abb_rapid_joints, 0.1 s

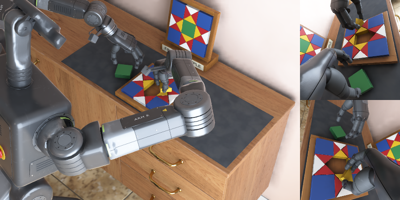R joints 111 27 -111 90 109 -38 -15, 547 -6 71, 1 0 -100, 34 94 0, 24, tips 15 26 124, 24 64 125, 6 66 126, -10 42 57, -22 41 52. L joints 108 55 -108 106 92 -41 -1, 526 176 60, 0 0 -100, -63 77 0, 66, tips 15 -6 124, 24 -87 125, 6 -87 125, -10 -40 65, -22 -40 59. Torso joints 171. Camera -265 -959 1292, 43 54 -72, 78 -63 0
T_ROB_R: MoveAbsJ [111.1,26.7,-110.9,89.9,109.1,-37.8,-15.4], vmax, fine, tool0;
T_ROB_R: g_MoveTo 24.1;
T_ROB_R: Set_thumb [15.3,25.8,124.2];
T_ROB_R: Set_index [24.5,64.4,124.9];
T_ROB_R: Set_middle [6.2,65.6,125.5];
T_ROB_R: Set_ring [-9.9,42.1,57.3];
T_ROB_R: Set_little [-21.7,41.2,52.1];
T_ROB_L: MoveAbsJ [108.4,55.0,-108.0,106.1,91.6,-40.5,-0.6], vmax, fine, tool0;
T_ROB_L: g_MoveTo 66.5;
T_ROB_L: Set_thumb [14.5,-5.7,124.3];
T_ROB_L: Set_index [23.5,-87.2,124.9];
T_ROB_L: Set_middle [6.0,-87.2,124.8];
T_ROB_L: Set_ring [-9.7,-39.9,65.0];
T_ROB_L: Set_little [-21.9,-39.9,58.8];
Set_torso [170.8];

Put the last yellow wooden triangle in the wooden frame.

T_ROB_R: MoveAbsJ [113.6,22.9,-115.7,94.8,102.9,-31.9,-2.8], vmax, fine, tool0;
T_ROB_R: g_MoveTo 9.4;
T_ROB_R: Set_thumb [15.3,32.1,122.4];
T_ROB_R: Set_index [23.5,62.3,124.4];
T_ROB_R: Set_middle [6.3,61.3,123.9];
T_ROB_R: Set_ring [-10.1,41.5,57.9];
T_ROB_R: Set_little [-21.3,40.8,52.4];
T_ROB_L: MoveAbsJ [107.7,56.7,-108.8,106.5,90.1,-39.5,0.5], vmax, fine, tool0;
T_ROB_L: Set_thumb [14.6,-5.8,124.3];
T_ROB_L: Set_index [23.5,-87.4,124.9];
T_ROB_L: Set_middle [6.0,-87.4,124.9];
T_ROB_L: Set_ring [-9.7,-40.1,65.1];
T_ROB_L: Set_little [-20.8,-38.9,59.7];
